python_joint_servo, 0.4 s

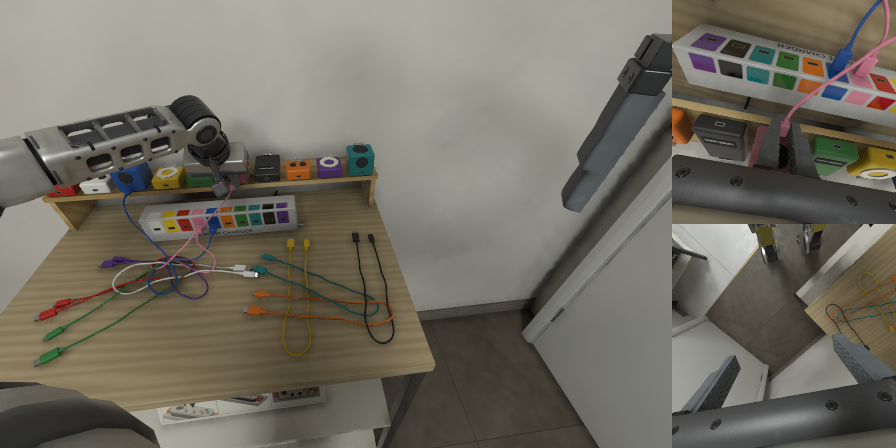R joints 133 34 -95 109 -50 97 -105, 324 -103 393, 0 0 -100, 0 100 0, 110. L joints 62 71 -66 89 58 -69 54, 519 484 128, 41 25 -88, -52 85 0, 11. Torso joints 464. Base. Head 25 42. Camera 114 34 504, 67 31 -67, 42 -91 0
right.servo_j([2.323, 0.599, -1.656, 1.895, -0.872, 1.696, -1.827])
right.gripper.move(0.110)
left.servo_j([1.078, 1.235, -1.158, 1.562, 1.017, -1.201, 0.936])
left.gripper.move(0.011)
torso.move(0.464)
base.move(0.000, 0.000, 0.000)
head.move(0.435, 0.734)

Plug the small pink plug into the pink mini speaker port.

right.servo_j([2.319, 0.591, -1.659, 1.884, -0.875, 1.696, -1.831])
left.servo_j([1.088, 1.198, -1.153, 1.486, 1.010, -1.185, 0.904])
left.gripper.move(0.000)
